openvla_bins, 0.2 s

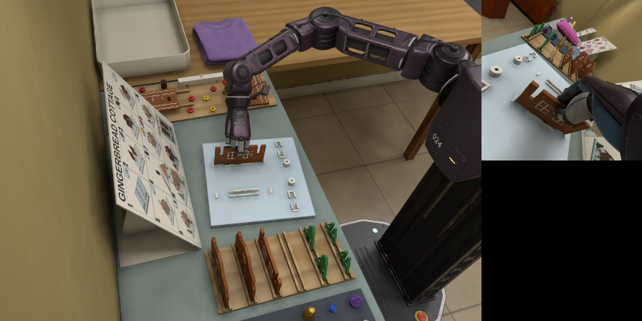R 0 -28 1070, -9 70 71, 11 72 -69, 0, tips 13 32 104, 20 44 106, 6 45 105, -9 36 47, -18 35 43. Base. Camera 1750, 5 -62 -79

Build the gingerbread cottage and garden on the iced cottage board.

129 129 129 128 129 127 0 128 128 128 128 128 128 128 128 128 128 128 128 128 128 128 128 128 128
